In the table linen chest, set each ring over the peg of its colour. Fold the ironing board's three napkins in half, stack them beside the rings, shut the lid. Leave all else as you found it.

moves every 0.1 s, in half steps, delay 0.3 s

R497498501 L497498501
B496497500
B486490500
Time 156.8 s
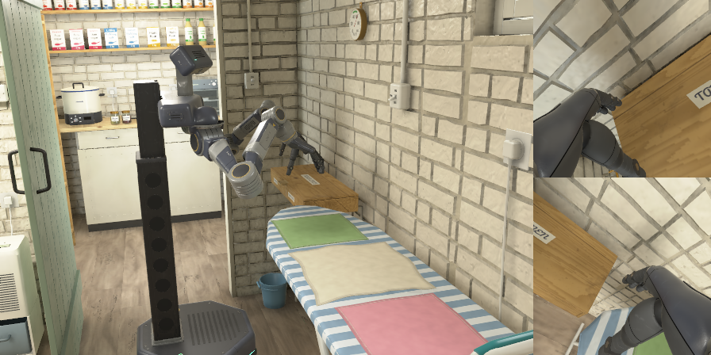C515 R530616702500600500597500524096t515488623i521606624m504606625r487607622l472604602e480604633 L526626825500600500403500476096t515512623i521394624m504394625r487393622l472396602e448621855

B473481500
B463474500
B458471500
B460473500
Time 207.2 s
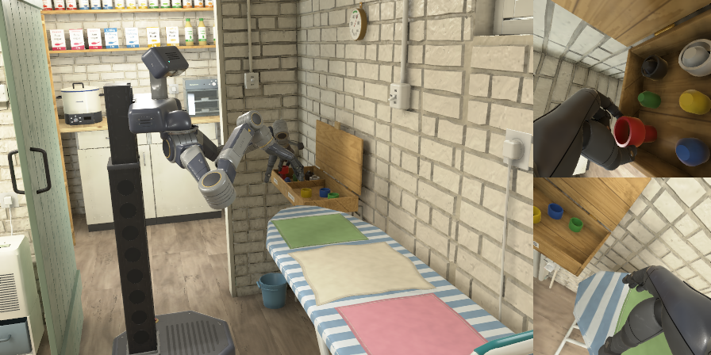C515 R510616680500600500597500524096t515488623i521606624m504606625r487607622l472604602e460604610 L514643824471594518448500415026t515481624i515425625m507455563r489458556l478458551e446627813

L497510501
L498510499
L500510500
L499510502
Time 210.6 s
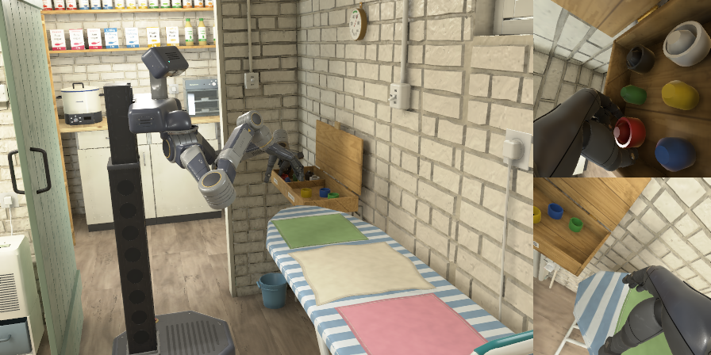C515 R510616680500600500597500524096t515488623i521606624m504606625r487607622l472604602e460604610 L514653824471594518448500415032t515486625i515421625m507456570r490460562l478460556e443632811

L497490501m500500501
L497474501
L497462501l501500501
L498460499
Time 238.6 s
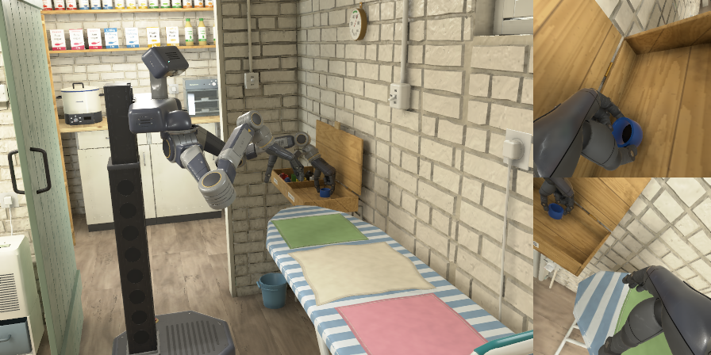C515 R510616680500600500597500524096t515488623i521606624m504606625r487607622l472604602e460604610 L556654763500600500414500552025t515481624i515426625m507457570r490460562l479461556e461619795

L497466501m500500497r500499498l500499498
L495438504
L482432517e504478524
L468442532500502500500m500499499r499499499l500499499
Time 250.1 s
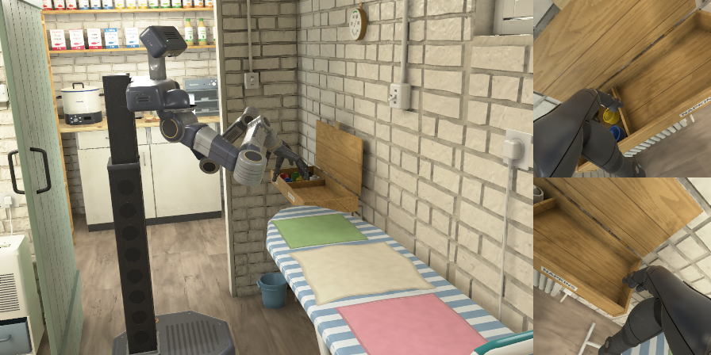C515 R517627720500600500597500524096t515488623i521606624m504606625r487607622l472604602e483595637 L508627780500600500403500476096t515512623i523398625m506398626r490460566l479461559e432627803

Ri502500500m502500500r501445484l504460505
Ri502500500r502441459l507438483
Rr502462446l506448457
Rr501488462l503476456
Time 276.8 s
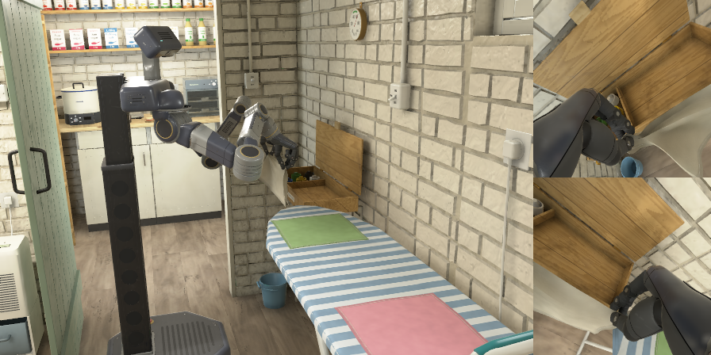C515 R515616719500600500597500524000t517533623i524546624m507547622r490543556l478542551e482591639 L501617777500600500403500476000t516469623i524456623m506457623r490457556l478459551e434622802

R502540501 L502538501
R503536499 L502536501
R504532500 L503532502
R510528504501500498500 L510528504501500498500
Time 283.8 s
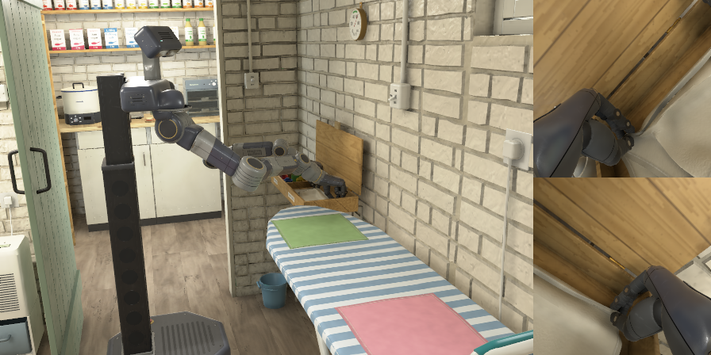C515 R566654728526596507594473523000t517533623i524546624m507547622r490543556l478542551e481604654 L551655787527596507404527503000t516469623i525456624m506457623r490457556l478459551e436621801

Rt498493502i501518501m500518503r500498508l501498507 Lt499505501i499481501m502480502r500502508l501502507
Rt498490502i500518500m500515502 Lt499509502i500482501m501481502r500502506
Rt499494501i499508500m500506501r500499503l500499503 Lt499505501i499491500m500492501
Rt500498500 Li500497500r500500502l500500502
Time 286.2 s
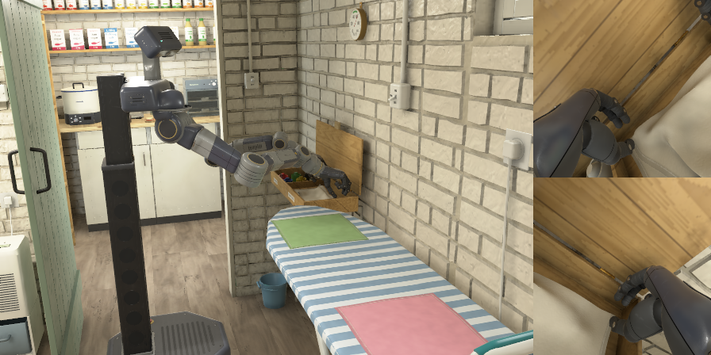C515 R566646728527596507593472523024t515527624i524566625m507566626r490540566l479539560e483601653 L552646787527596507404527503024t514472624i524434625m506434625r490460566l479461560e437619802

R492472497 L491470499
R488472497 L488472497
R486472496 L486472496
R483472497e504484490 L483472497
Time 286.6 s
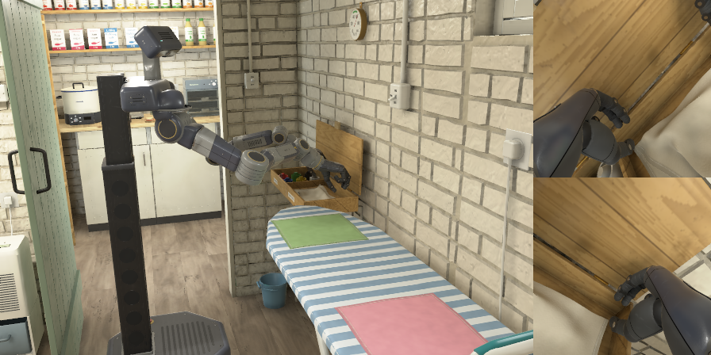C515 R566641728527596507593472523024t515527624i524566625m507566626r490540566l479539560e484599652 L551640787527596507404527503024t514472624i524434625m506434625r490460566l479461560e438618803

R482472496 L482472496
R479474496 L478474493
R477476495 L477476495
R486484496 L485484498
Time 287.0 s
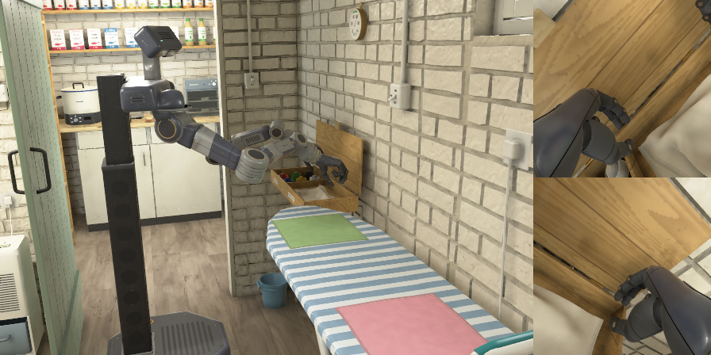C515 R563634727527596507593472522024t515527624i524566625m507566626r490540566l479539560e484596649 L548633786527596507404527503024t514472624i524434625m506434625r490460566l479461560e438618804

hold
hold
hold
R497498501
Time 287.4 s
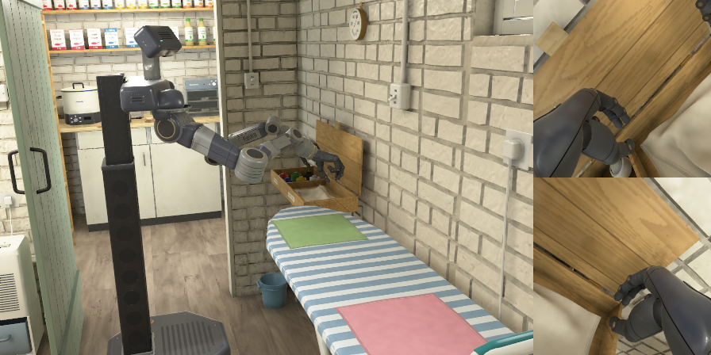C515 R559630726527596507593472522024t515527624i524566625m507566626r490540566l479539560e484595647 L545629785527596507404527503024t514472624i524434625m506434625r490460566l479461560e437618805

hold
R496496500
hold
hold
hold
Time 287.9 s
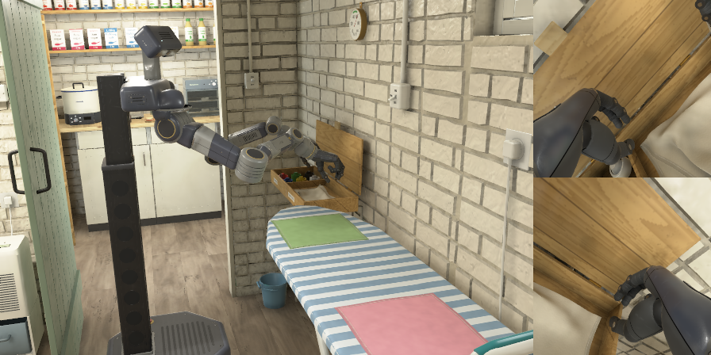C515 R559630727527596507593472523024t515527624i524566625m507566626r490540566l479539560e484595647 L545630785527596507404527503024t514472624i524434625m506434625r490460566l479461560e437618805

Lt505498500i500495501m500499500
R497498501 Lt528487497i502478501m500487504r500501505l500500501
Lt547468485i503453494m500460504r498491534l500500514
Lt546451469i503436477m499431489r493449553l492478540
Lt521443458i501451476m498436479r493405531l482436537
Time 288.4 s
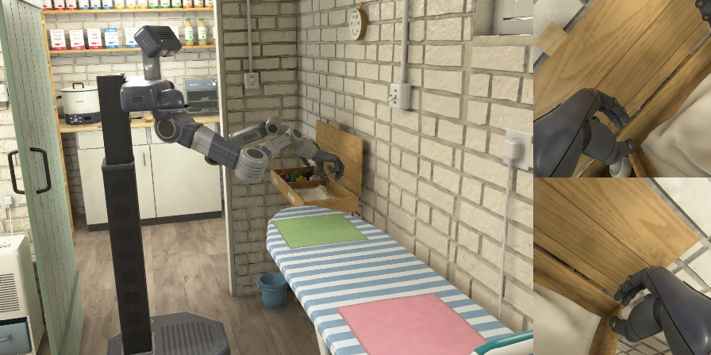C515 R559630727527596507593472523024t515527624i524566625m507566626r490540566l479539560e484595647 L545630785527596507404527503024t518471625i524431626m506433625r490460566l479461560e437618805

Lt496453462r495412501l478420510
Lt486472478i499491492m499485489r499449482l486441488
Lt493490492i498500501m499497497l496478486
Lt497506505i494519515m499522513r500506504l500497497
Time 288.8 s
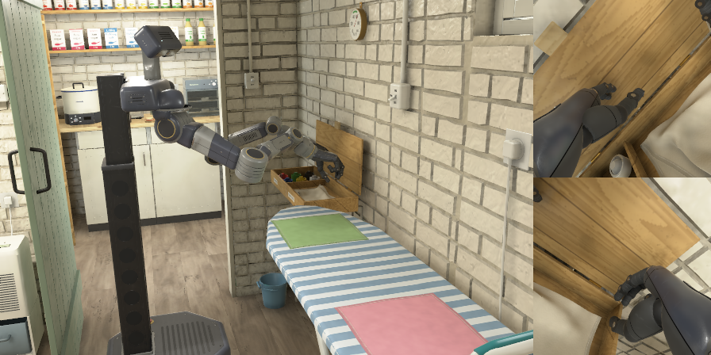C515 R559630727527596507593472523024t515527624i524566625m507566626r490540566l479539560e484595647 L545630785527596507404526503037t570416589i527365606m506362616r483390620l466421605e437618805

Lt494521512i490552526m499569514r502543517l503519511
Lt483535513i493577520m501595480r505586497l512560508
Lt472543503i497566507m502575453r506584460l518574482
Lt471537497i501539498m502533454r505551451l514555461
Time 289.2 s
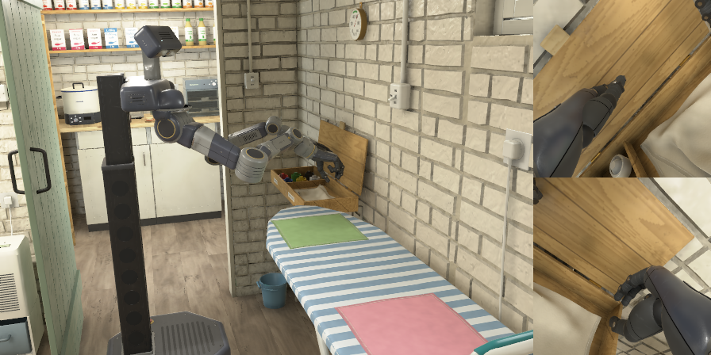C515 R559630727527596507593472523024t515527624i524566625m507566626r490540566l479539560e484595647 L545630785527596507404527503016t558401579i522372612m504367618r483367608l458383590e437618805

Lt480525494i501513498r502514468l510519465
Lt490511495i500504499m501500493l504503485
Lt497504496i500502500r500500494l501500494
R490504501498500503500 L488502493498504503500t498502498i500505499m500500499r500499495l500500496e500498507
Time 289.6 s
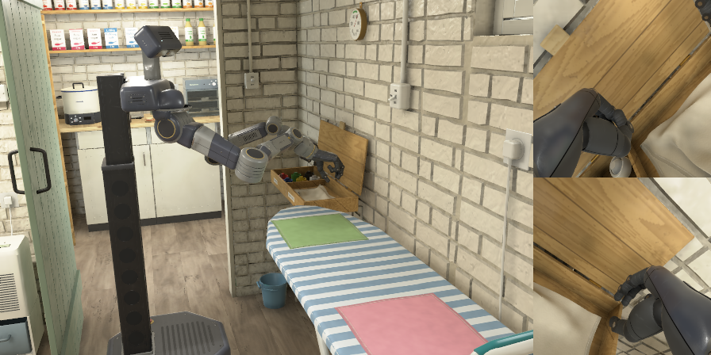C515 R559630727527596507593472523024t515527624i524566625m507566626r490540566l479539560e484595647 L545630785527596507404527503000t528448586i517446626m506456578r490460575l476460571e437618805

R477514502496500510500 L469508481499510509500l500500497e495502508
R469520504498498515500 L458514476499512513500e492504505
R467522503498500515500 L457518475498514515500
R470526503496500514500 L463520477498514515500
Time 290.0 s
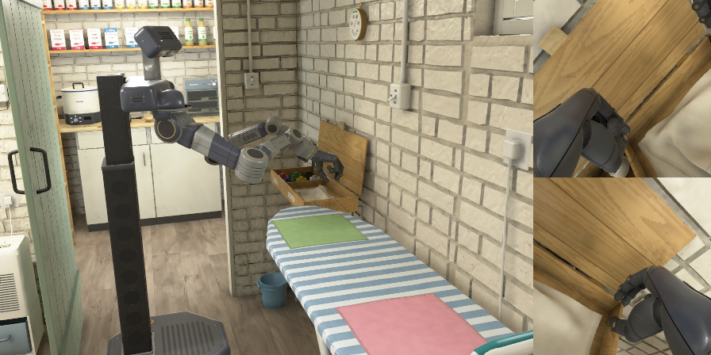C515 R558631727525597506594474523024t515527624i524566625m507566626r490540566l479539560e484595647 L543630784525597506403525505000t522455581i517451625m506456574r490460567l478461560e437618805

R472528504495500516500 L466524479499514516500
R477528502497500517500 L471526482499514516500
R482528503497500517500 L475528484498514515500
R485530502497500512500e504500509 L478530486498514515500
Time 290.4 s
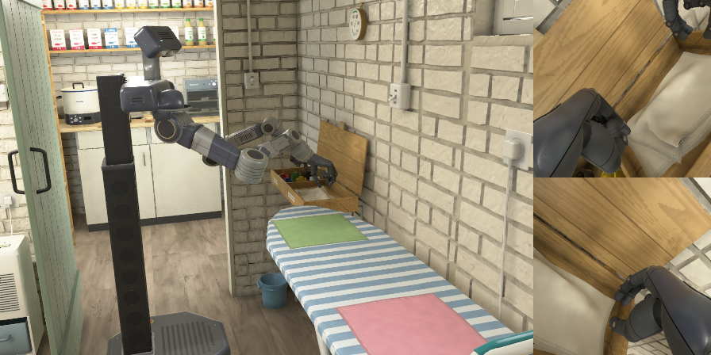C515 R551637727514599503596486524024t515527624i524566625m507566626r490540566l479539560e484596648 L534635779514599503402514515000t521456581i517452624m506456574r490460566l478461560e434620806

R486532500497500508500 L483530489499512513500
R488532500 L486532492499508509500
R490534501 L488538493500504504500
R490536501500500500500 L490542494
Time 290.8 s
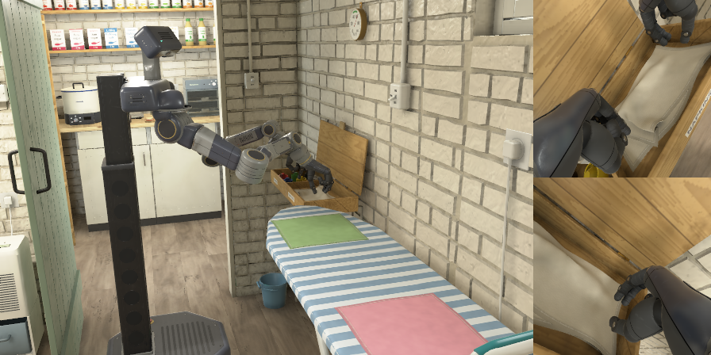C515 R547643728503600501597497524024t515527624i524566625m507566626r490540566l479539560e484597650 L529642775503600501403503525000t521456581i517452624m506456574r490460566l478461560e434620806

R493538500 L492546497
R496528500 L496536500
R497512501
hold
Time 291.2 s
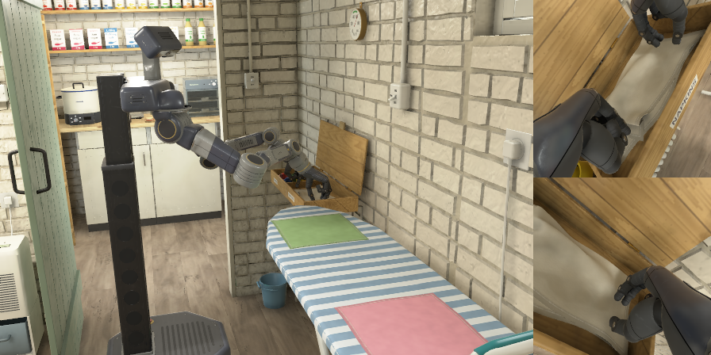C515 R545652728502600500597498524024t515527624i524566625m507566626r490540566l479539560e482601650 L527650774500600500404500528000t521456581i517452624m506456574r490460566l478461560e432622804

L498498499
hold
R498500499
R498502499 L497500501
R498504499
R497504501 L497500501
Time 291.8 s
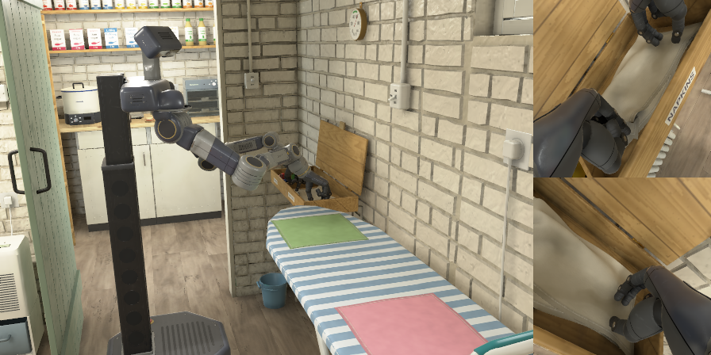C515 R545654728502600501597498524024t515527624i524566625m507566626r490540566l479539560e481603651 L527654774500600501404500528000t521456581i517452624m506456574r490460566l478461560e430624803

R497504501 L496500500
R498504499
R498504499 L497502501
R498504499
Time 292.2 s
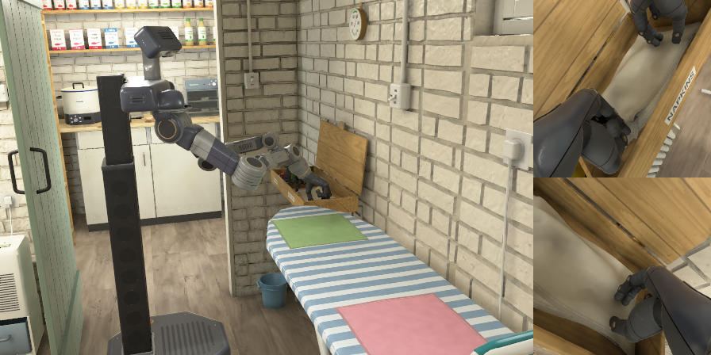C515 R545655728502600500597498524024t515527624i524566625m507566626r490540566l479539560e481603651 L526654774500600501404500528000t521456581i517452624m506456574r490460566l478461560e430624803

R497504501 L497502501
R497504501 L497502501
hold
R498504499
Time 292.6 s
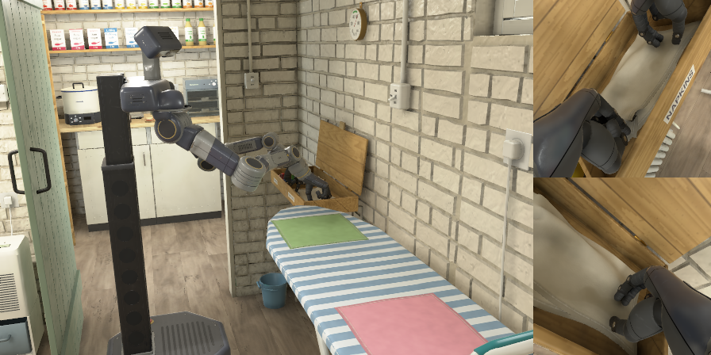C515 R545657728502600501597498524024t515527624i524566625m507566626r490540566l479539560e481604651 L526655774500600501404500528000t521456581i517452624m506456574r490460566l478461560e430625803

hold
hold
R498506499t501500500 L506504499498500499500
L508506498
L506506499
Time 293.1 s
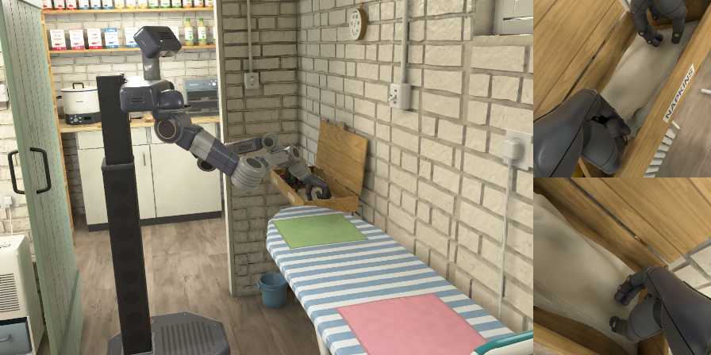C515 R545657728502600501597498524024t515528624i524566625m507566626r490540566l479539560e481604651 L526655774500600501404500528000t521456581i517452624m506456574r490460566l478461560e429625803

L503506499
hold
hold
hold
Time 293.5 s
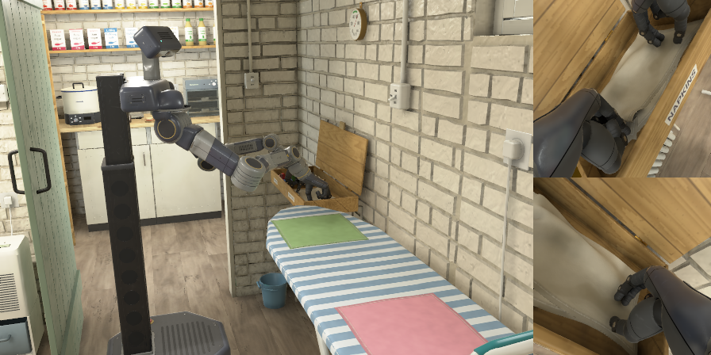C515 R545657728502600501597498524024t515528624i524566625m507566626r490540566l479539560e481604651 L527656774500600500404500528000t521456581i517452624m506456574r490460566l478461560e430624803

Rm500499499 L498502499
R498504499 Li500498501
R498502499 L497504501
Li499498501
Rt501500501m500501501
Li499497501
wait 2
Li499497501
hold
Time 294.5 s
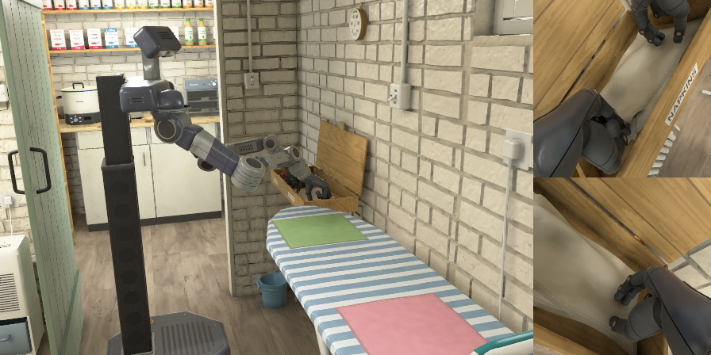C515 R545656728502600501597498524023t515528625i524566625m507566626r490540566l479539560e481604651 L527657774501600500404501528000t521456581i517453624m506456574r490460566l478461560e430625803

Rt501499500 Li499496501
L495504504
L492502509
L490502513i499495501
R497502501t501500500 L490502515
Rt500500499 L492500516i499495501
L490500515
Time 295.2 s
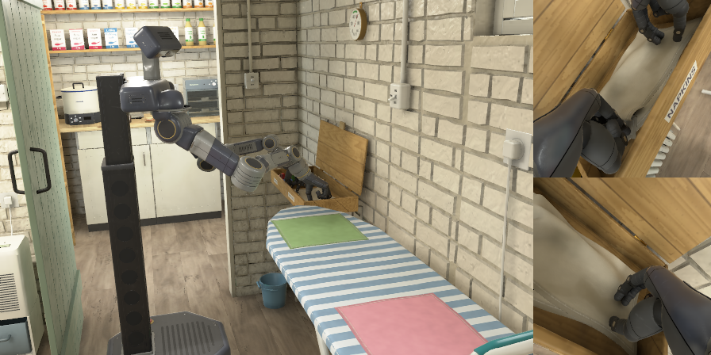C515 R545657728502600501597498524024t515527625i524566625m507566626r490540566l479539560e481604651 L527657775501600500404501528000t521456580i517452624m506456574r490460566l478461560e429625803

L492500514i499495501
L492500514i499495501
L492500514
R497502501t500502500i500499500m500498499 L492500514
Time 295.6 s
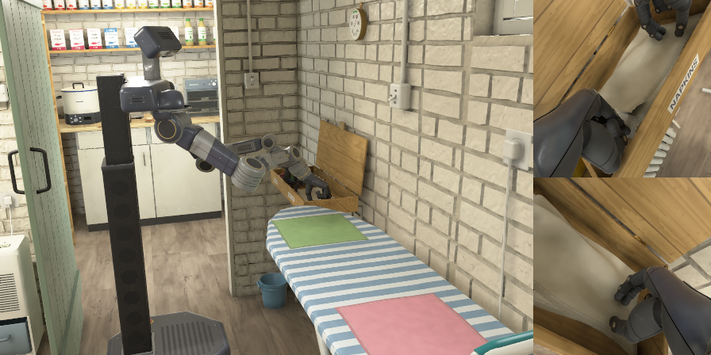C515 R545657728502600501597498524024t515527624i524566625m507566626r490540566l479539560e481604651 L525657778500600500404500528000t521456580i517452625m506456574r490460566l478461560e428626804

Rt500506499i500496499m500496498r500501498l500501498 L492500514500500500500i500499500
Rt501511498i499494499m500494498r500500497l501500497 L492500514
R498504499t500499501i500501500m500502501r500500501l500500501 L492500514i500499500
Rt500495502r500500502l500500502 L492500514
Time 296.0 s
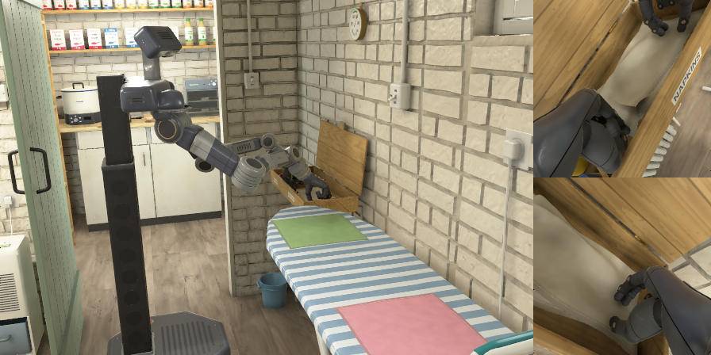C515 R545657728502600501597498524023t515528624i524565625m506565625r490540566l479539560e481604651 L524657781500600500404500528000t521455580i517451625m506456574r490460566l478461560e426626804

R498502499t500492502 L492500514i500498501
Rt500492501 L494500513t500501501
Rt499492501 L495500508
Rt499492501 Li499500500
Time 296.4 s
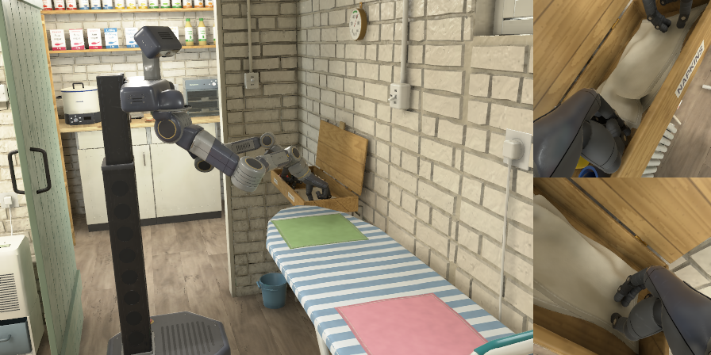C515 R545657728502600501597498524018t515532624i524565625m507565625r490540566l479539560e481604651 L523656784500600500404500528000t521455580i517453624m506456574r490460566l478461560e425626805

Rt500492502
hold
hold
Rt500494501
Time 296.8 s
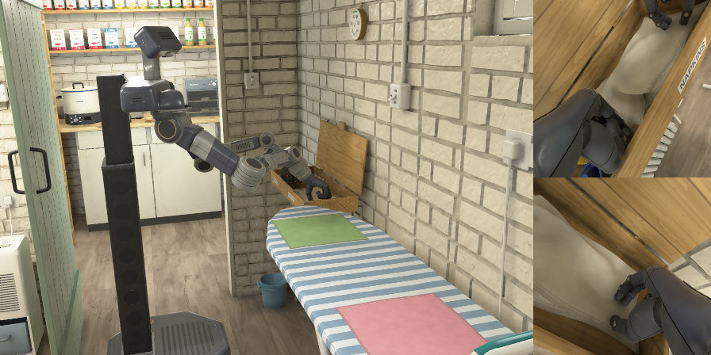C515 R545657728502600501597498524022t515529624i524566625m506566625r490540566l478539560e481604651 L523656785499600500404500528000t521455580i517452625m506456574r490460566l478461560e425626805

L498498499500500500500t500502501
L500488500
L501480498
Rt500496501 L505482496500500500500t500499500
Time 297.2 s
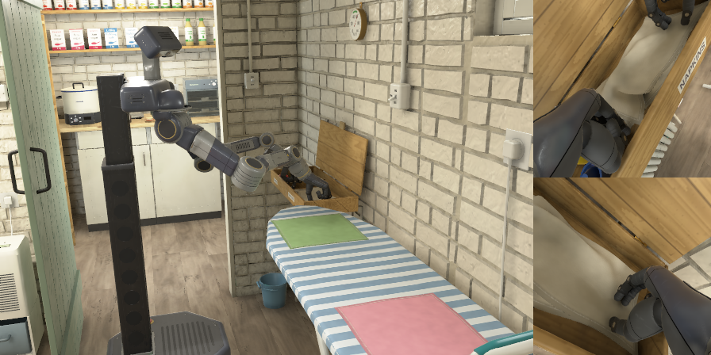C515 R545657728502600501597498524024t515527625i524566625m507566625r490540566l478539560e481604651 L523656785499600500404499528000t521455580i517452625m506456574r490460566l478461560e425626805

L510490492499500506500
L515496488497500512500
Rt500497500 L518500483495500516500
L517500480496500518500
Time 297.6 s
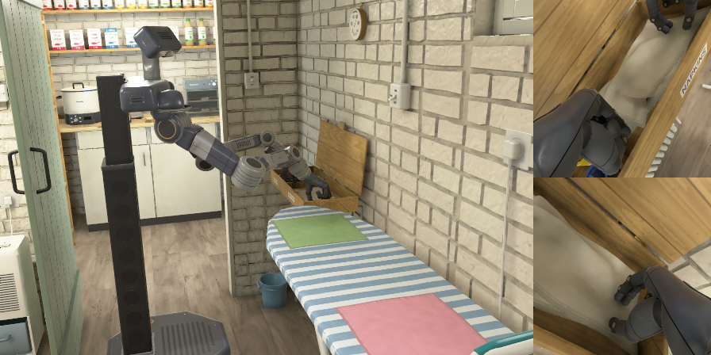C515 R545657728502600501597498524025t515526625i524566625m507566625r490540566l478539560e481604651 L524653785498600500404498528000t521457581i517452625m506456574r490460566l478461560e426625806

L514500481496500518500
Rt500498501 L507504485496500514500
L503508492
L500516496499500502500
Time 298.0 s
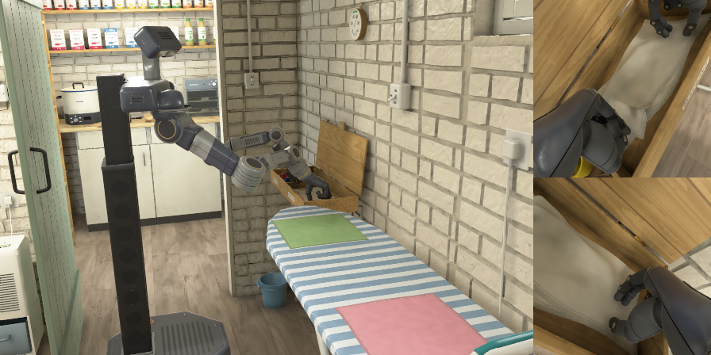C515 R545657728502600501597498524025t515526624i524566625m507566625r490540566l478539560e481604651 L527653781485599497405487528000t521456581i517452625m506456574r490460566l478461560e435619806

Rt500498500 L499522497
Rt500498500 L499516497
Rt500499500 L498504499
L496502500502500501500i500499500
